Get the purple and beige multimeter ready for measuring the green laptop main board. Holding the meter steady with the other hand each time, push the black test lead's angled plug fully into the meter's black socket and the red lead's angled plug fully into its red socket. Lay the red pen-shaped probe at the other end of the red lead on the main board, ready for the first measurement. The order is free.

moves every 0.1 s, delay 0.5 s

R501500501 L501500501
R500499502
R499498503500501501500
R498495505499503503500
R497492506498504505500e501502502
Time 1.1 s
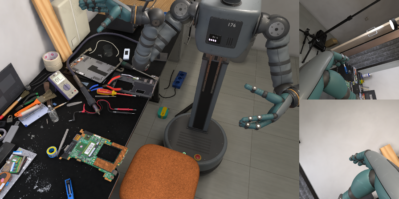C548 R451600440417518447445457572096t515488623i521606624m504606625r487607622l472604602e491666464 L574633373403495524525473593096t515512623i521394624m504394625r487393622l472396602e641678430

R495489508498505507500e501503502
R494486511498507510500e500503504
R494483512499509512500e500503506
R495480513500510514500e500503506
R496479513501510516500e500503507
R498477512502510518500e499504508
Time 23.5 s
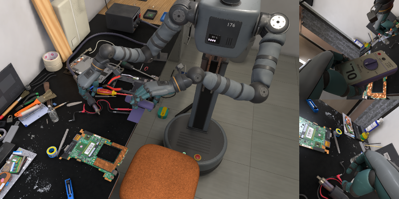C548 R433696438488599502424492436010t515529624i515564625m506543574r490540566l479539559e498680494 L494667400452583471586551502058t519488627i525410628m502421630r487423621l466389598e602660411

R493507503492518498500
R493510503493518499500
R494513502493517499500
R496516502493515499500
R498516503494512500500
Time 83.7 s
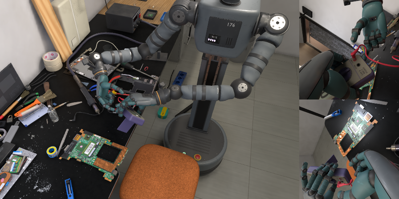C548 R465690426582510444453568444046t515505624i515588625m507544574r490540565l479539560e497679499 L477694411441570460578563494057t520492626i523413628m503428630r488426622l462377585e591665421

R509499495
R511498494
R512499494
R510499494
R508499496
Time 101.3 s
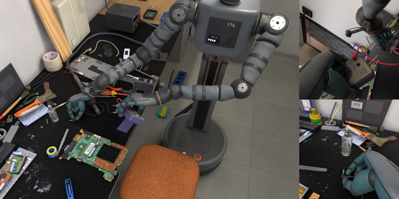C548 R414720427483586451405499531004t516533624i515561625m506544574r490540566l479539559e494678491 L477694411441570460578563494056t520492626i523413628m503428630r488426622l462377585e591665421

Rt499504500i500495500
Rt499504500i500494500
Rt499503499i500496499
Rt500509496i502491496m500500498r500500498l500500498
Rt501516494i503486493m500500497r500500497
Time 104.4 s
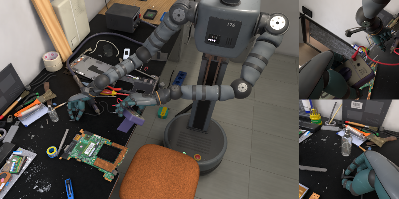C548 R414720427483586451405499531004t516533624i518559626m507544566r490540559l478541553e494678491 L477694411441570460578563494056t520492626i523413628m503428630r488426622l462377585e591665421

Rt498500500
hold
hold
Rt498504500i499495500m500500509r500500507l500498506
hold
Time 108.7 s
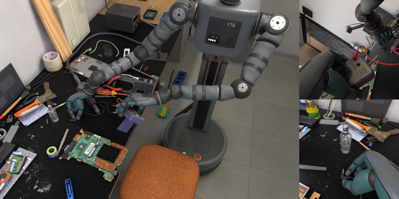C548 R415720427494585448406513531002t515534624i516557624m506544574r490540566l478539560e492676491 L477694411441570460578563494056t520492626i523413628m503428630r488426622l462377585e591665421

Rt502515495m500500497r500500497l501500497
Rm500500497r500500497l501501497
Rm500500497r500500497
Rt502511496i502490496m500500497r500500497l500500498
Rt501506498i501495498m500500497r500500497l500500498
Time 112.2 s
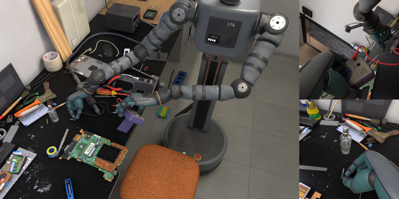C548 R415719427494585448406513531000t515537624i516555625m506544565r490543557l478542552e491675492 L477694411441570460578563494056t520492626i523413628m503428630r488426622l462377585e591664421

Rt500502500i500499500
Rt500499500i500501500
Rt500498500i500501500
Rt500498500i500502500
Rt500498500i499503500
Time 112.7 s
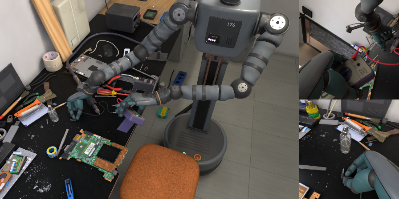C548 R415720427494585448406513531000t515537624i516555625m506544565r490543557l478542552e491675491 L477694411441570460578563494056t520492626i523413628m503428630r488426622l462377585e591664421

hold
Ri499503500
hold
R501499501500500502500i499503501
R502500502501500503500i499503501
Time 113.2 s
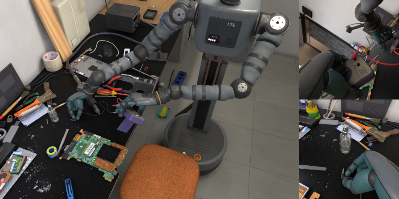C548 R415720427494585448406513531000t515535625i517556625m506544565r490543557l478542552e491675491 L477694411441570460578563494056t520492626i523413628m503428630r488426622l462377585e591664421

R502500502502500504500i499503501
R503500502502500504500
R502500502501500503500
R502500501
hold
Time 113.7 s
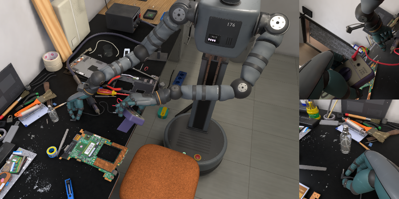C548 R415720427492585448406511531002t515534624i516557624m506544565r490543557l478542552e492675491 L477694411441570460578563494056t520492626i523413628m503428630r488426622l462377585e591664421

hold
R501501501t500505500i500499501m500499510r500497509l501497507
R501501502i500498501
Rt500506500i500497501
Rt500503499i500499499l500500502
Rt500510496i501493497m500500498r500501499l500501499
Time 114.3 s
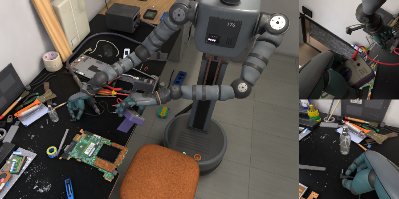C548 R415720428488585449405506531003t515534624i516558625m506544565r490543557l478542552e493676492 L477694411441570460578563494056t520492626i523413628m503428630r488426622l462377585e591664421

Rt501516494i502487494m500500497r500500497l501500497
Rt501517494i503484494m500500497l501500497
Rm500500497r500500497l501500497
Rm500500497r500500497
Rm500500497r500500497l500500498
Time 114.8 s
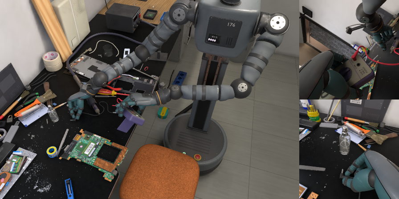C548 R415720428488585449405506531000t515537625i516556626m506543574r490540566l479539559e493676493 L477694411441570460578563494056t520492626i523413628m503428630r488426622l462377585e591664421

Rm500500497r500500497l500500498
R502496500
R504491500m500500497r500501497l500501498
R510480496498499498500t501513495i501487495m500500497
R519473491496498496500t501508497i500492497m500500497
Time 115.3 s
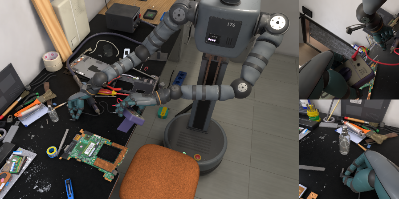C548 R415720428488585449405506532000t516539624i517555625m506544570r490540562l479539555e493676493 L477694411441570460578563494056t520492626i523413628m503428630r488426622l462377585e591664421

R529477487494497495500t501506498i501494498m500501498r499501499l500501499
R536485485492496493500t501507497i501493497
R537487486491495491500t501510497i501491497m500501499r500501499l500501499e507506505
R535487488490495490500t501512496i501490496r500502499e506504506
R532487492489495489500t502513496i502488496
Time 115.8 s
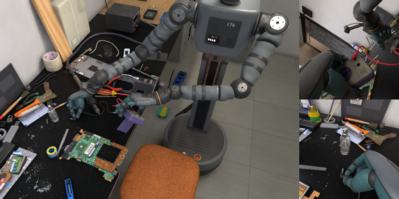C548 R417716427490585449405508531000t515539624i517555625m506544565r490541558l479540552e493676493 L477694411441570460578563494056t520492626i523413628m503428630r488426622l462377585e591665421

R529486495488494488500t502511496i502490496
R526486500488494488500t501513495i502488495
R524488507489494488500t501514495i502486495
R523491519488494488500t501509497i501492497l500501500
R521493530488494488500t501506498i501494498
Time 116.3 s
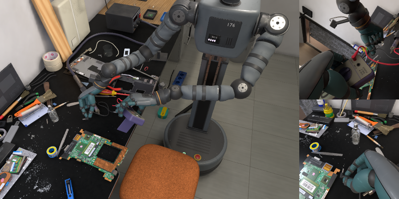C548 R435707420505577437406525522000t515538624i516556625m507545563r490542556l478541551e497680497 L477694411441570460578563494056t520492626i523413628m503428630r488426622l462377585e591665421

R520493534488494488500t501508497i501492497
R520493533488493488500t502510497i502490497
R523492526488493489500t502512496i502489496
R526491519488494489500t501514495i502487495
R528490514488494488500t501515495i502486494
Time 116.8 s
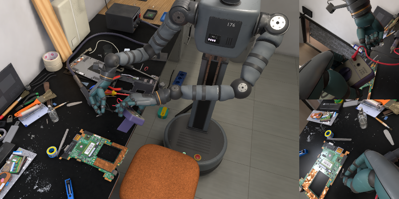C548 R449700422529558423413549504000t515539624i516555625m507545563r490543556l478542551e503682504 L477694411441570460578563494056t520492626i523413628m503428630r488426622l462377585e591664421

R529490511488494488500t502516494i503485494
R529491505488494488500
R528492497489494488500t502511496i502490496
R524494487490494489500t502509497i500492497
R519496479491495492500t501506498i499494498
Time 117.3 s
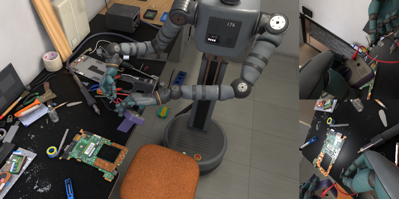C548 R462695437547531418426565482000t516538624i516555625m507545563r490543556l478542551e513683516 L477694411441570460578563494056t520492626i523413628m503428630r488426622l462377585e591664421

R512500479495498495500
R505502485l501499500
R502501492500500500500
hold
hold
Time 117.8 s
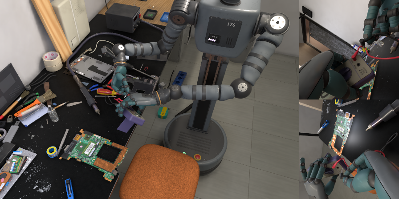C548 R477689437560502420445574461000t516538624i517555625m507545563r490543556l478542551e520685517 L477694411441570460578563494056t520492626i523413628m503428630r488426622l462377585e591664421

hold
hold
R501500501
hold
hold
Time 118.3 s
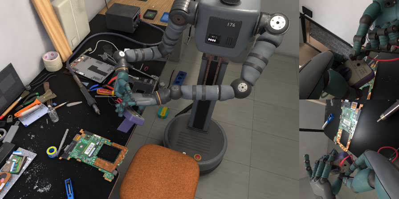C548 R480689430562496421449574456000t515538624i516556625m507545563r490543556l478541551e521686512 L477694411441570460578563494056t520492626i523413628m503428630r488426622l462377585e590664421

hold
R500501500499499500500
R498503499498498499500
R497503498
R498503498499499500500t501506499i501494498m500500501r500499501l500500501
hold
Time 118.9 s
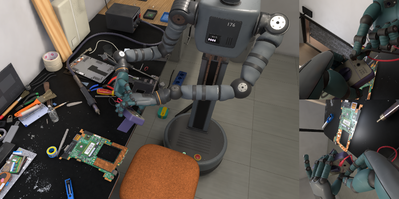C548 R479689430561496421449574456000t515538624i516556625m507545563r490543556l478541551e521686512 L477694411441570460578563494056t520492626i523413628m503428630r488426622l462377585e590664421

R501500500m500500502
hold
hold
hold
R500500500
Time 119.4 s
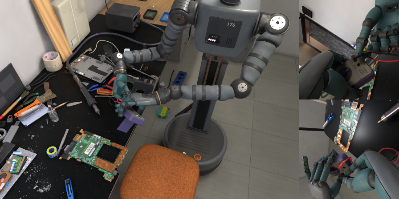C548 R478691430563494423451574454000t515538624i516556625m507545563r490543556l478541551e519686511 L477694411441570460578563494056t520492626i523413628m503428630r488426622l462377585e590664421

R500501499
R500501499
R500501498
R499501498
R499501498t500508497m500499500r500500501l501500501
R500501498
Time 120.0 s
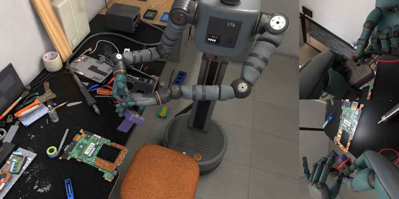C548 R478691429563494423451573453000t515538625i516556625m507545565r490542557l478541552e519686511 L477694411441570460578563494056t520492626i523413628m503428630r488426622l462377585e591664421

R500501498
R500500497t501509497i501493498
R500500498500500500500t502511497i502492497m500501499r500501499l500500499
Rt502513496i502491497r500501498
Rt502514495i502490496m500501498
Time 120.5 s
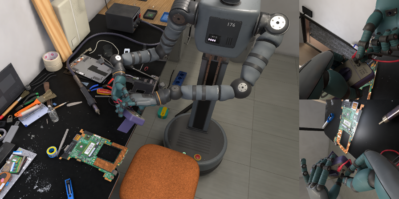C548 R477692428563494423451573453000t515538625i516555625m507544565r490542558l479541552e518686510 L477694410441570460578562494056t520492626i523413628m503428630r488426622l462377585e590664421

Rt502516495i501489496
Ri501488495
Rl500501499
Rt503516494i502488495
R501499499
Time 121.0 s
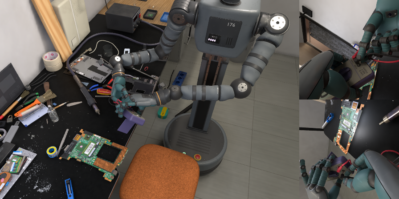C548 R477693427563494423451574453000t514537625i517554625m507545564r490543557l478541552e517686509 L477694410441570460578562494056t520492626i523413628m503428630r488426622l462377585e590665421

R500499498
hold
R500500497
R500501497
R499501497
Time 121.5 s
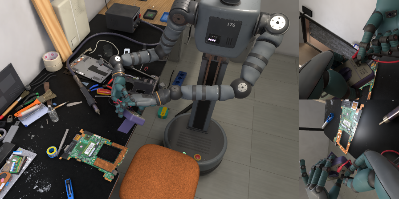C548 R477693427563494423451574453000t513537625i516554625m507545563r490543556l478542551e517686509 L477694410441570460578562494056t520492626i523413628m503428630r488426622l462377585e590665421

hold
R500500498
hold
hold
Lr500499499
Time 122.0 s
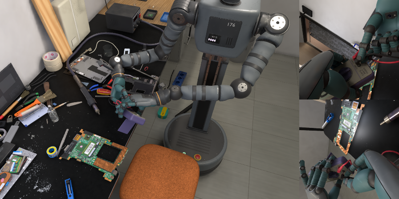C548 R476693426564493423451574453000t513537624i517553624m507545563r490543556l478542551e517687508 L477694409441570459578562495056t519492626i523413628m503428630r488426622l462377585e590665421

hold
Lr500498498
R500498499
R499497499 Lr500500499
R500498498 Lr500502501
R501499498
R503500498
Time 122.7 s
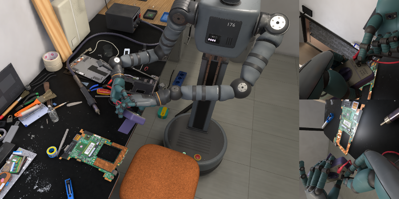C548 R476694426564493423451574453000t513536624i517553624m507545563r490543556l478542551e517687508 L477694409441570459578562495056t518492626i523413628m503427630r487425621l462377585e590665421

hold
R502501499
R501501500
R500501501
R499500501
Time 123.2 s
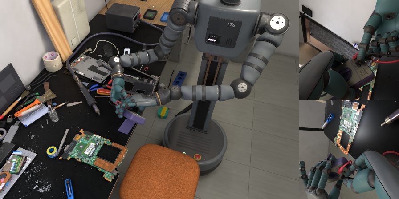C548 R476693426564494423451574453000t512536624i517552624m507545563r490543556l478542551e516686508 L477694409441570459578562495056t518492626i523413628m503427630r487425621l462377585e590665421

R499499500
R499498500
R500497499
R500497498
R501498498
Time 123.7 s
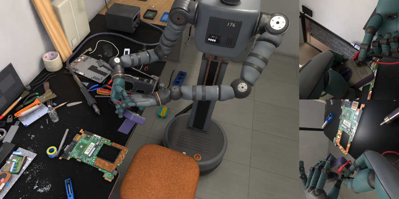C548 R476694426564493423451574453000t512536624i517552624m507545563r490543556l478542551e517687508 L477694409441570459578562495056t518492626i523413628m503427630r487425621l462377585e590665421

R502500499
hold
R502500499
hold
hold
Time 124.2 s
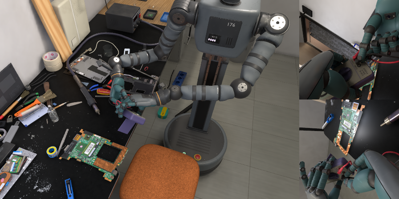C548 R475693426564494423451574453000t512536624i517552624m507545563r490543556l478542551e516686508 L477694409441570459578562495056t518492626i523413628m503427630r487425621l462377585e590665421

Rt505516495i502490496
R501499501t504506498i500501499m500500502r500499502l500499501
R500498503t503485501i498521502m500499504r500496504l501498505
R499498505t503470500i498533501m500498509r500498508l501497506
R498499507t502469500i499535501m500499505r500499507l501498506
R496500508t500481499i499533499l500499504
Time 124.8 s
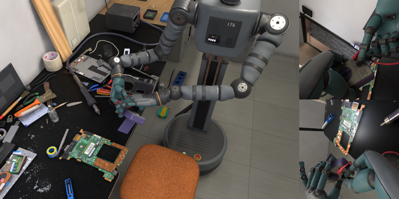C548 R476694426563494423451574453000t512537624i517552624m507545563r490543556l478542551e516686508 L477694410441570460578562494056t518492626i523413628m503427630r487425621l462377585e590665421

R494501508i500526497m499500504r500500502
R494501507i501519497r500500501l500500502 Lt503476498
R496501504497499500500i500508498
R499501500495499500500i500502500m500500501
R499502498494499501500i499497501
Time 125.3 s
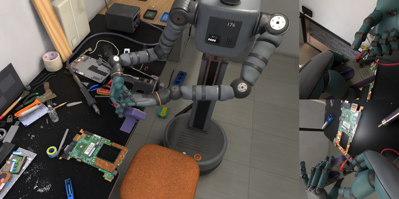C548 R475693428563493423451574453037t515509625i515578625m507544570r490540564l479539558e516686509 L477694410441570459578562494056t518492626i524413628m503427630r487426621l462377585e590665421

R499502498494499501500i499495502
R499502498494499500500i499494501
R499502498494499500500i500494501
R499503498494499500500i500494501
R499502498494499500500i500495501
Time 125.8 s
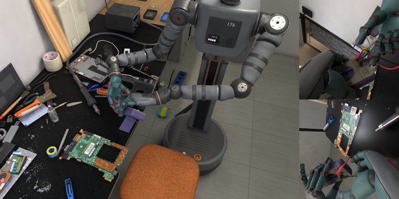C548 R472694430564490424451571449052t515505624i515600623m506543574r490540566l479539560e514686509 L477694411441570460578563494056t519491626i524413628m503427630r487426621l462377585e591664421

R499502498494499501500
R499502498494499501500i500498500
R499502498494499500500
R500501498495499500500
R503500497i500501500
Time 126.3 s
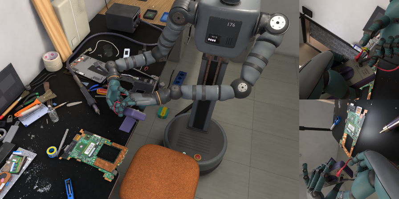C548 R471696429566481427453565440047t515505624i515590625m506543574r490540566l479539560e514686505 L477694411441570460578563494056t519491626i524413628m503427630r487426621l462377585e591664421

R506498496i501501500
R508497493
R509496492499500500500i500502500
R510496492
R510496492
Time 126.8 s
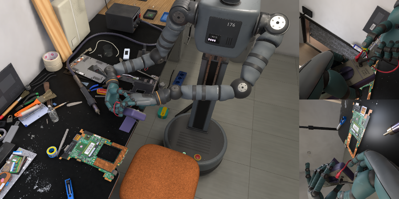C548 R470697427567474431453558433045t515505624i515587625m506543574r490540566l479539560e512686501 L477694411441570460578563494056t519491626i524413628m503427630r487426621l462377585e591664421

R508497494
R506497496i500499500
hold
hold
hold
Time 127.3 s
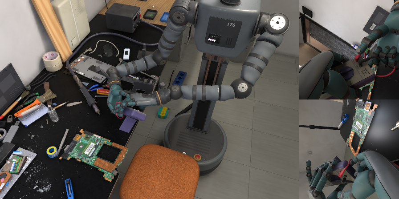C548 R474695423567474431453557433047t515505624i515589625m506543574r490540566l479539560e515687500 L477694410441570460578563494056t519491626i523413628m503427630r487426621l462377585e591664421

Rr499500501
hold
hold
hold
R501500500500499500500t500501500
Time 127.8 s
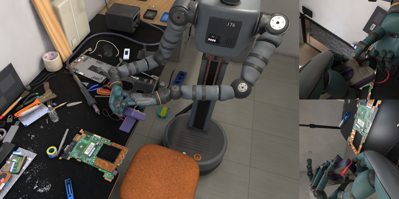C548 R475695422567474431453558433046t515505624i515588625m506543574r490540566l479539560e516688499 L477694411441570460578563494056t519491626i523413628m503427630r487426621l462377585e591664421

R500501499499498500500t500505500i500495500r501500500
R499501499497496499500
R498502499496495499500t500501500i500499500
R498502500496495499500t500506500i500495500m500500499r500500499l500500499
R498501500496496499500t501511500i501490500m500500497r500500497l501500497
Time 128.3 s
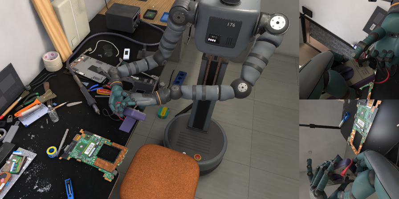C548 R475695422567474431453558433046t515505624i515588625m506543574r489540566l479539560e516688499 L477694411441570460578563494056t519491626i523413628m503427630r487426621l462377585e591664421

R498501499497496499500t501515499i501485499
Rt500497500i500502500m500500501r500500501l500500501
Rt500493500i500506500l500500502
Rt500493500i500506500
Rt500497500i500504499
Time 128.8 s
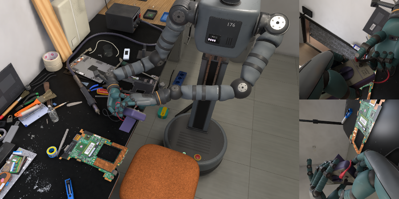C548 R474696422572468438460554426037t515511624i515583626m506543574r490540566l479539560e511686496 L477694411441570460578563494056t520491626i523413628m503427630r487426621l462377585e591664421

Ri499503499
Rt500504500i500499500
R502501500t500510500i500492500
R503502499t500512500i500487500
Rt500511500i500488500
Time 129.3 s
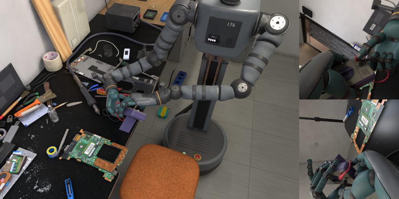C548 R473696421573467440462553424039t515510624i515584625m506543574r490540566l479539560e508685494 L477694411441570460578563494056t520491626i523413628m503427630r487426621l462377585e591665421

R502500500t500502500i500496500
Rt501515497i502485497m500500498r500500498l500500498
Rt502529492i503471492m500500497r500500497l500500497
Rt504539488i505463488m500500497l501500497
Rt504538488i505464488m500500497r500500497l501501497
Ri502464487m500500497r500500497
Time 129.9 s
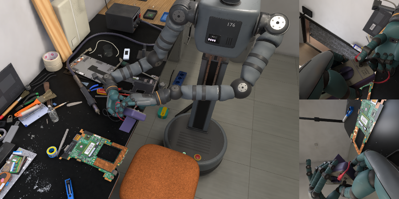C548 R473697421573467440462553424030t515516625i515578626m506543574r490540566l479539560e508685494 L477694410441570460578562494056t520491626i523413628m503427630r487426621l462377585e591665421

Rm500500497r500500497l500500498
R501498500499500501500t502537488i499464487m500500497r500500497l500500498
Rt503537487i507463487m500500497l500500498
Rm500500497r500501497l500501498
Rm501500497l500501498
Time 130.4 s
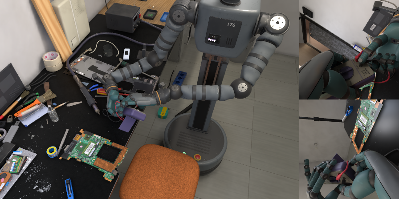C548 R474697421573467440463554424026t517519624i524575626m506543570r490540563l479539556e508685494 L476693411440570460577563494056t519491626i524413628m503427630r487426621l462377585e591664421

Rm500501498r499501498
Ri507462486m500501498r499501499l500501499
Rt503537486m500501499r499501499
Rr500502499
hold
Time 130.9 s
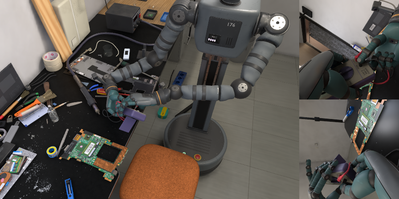C548 R473697421573467441462553424022t516521624i514574625m506544565r491540558l479540553e508685494 L477694411441570461578563494056t520491626i524413628m503427630r487426621l462377585e591665421

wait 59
R503499502502501500500
R504498502505504500500
R505496503507506501500
R506496504508507501500
R506495504509507501500
R506495503510508501500
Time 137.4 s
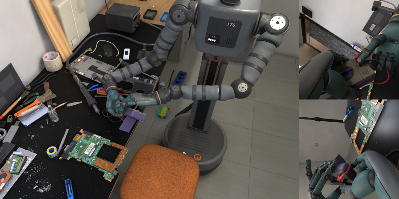C548 R473697421573467441462553424023t516522624i514574625m506545563r490543556l478541551e508685494 L477694411441570461578562494056t520491626i524413628m503427630r487426621l462377585e591664421

R506495502511508501500
R506494502511509501500e511500517
R506494502510509500500e507498521
R506495502509508500500t504536487
R506495501509507501500 Lr501502500
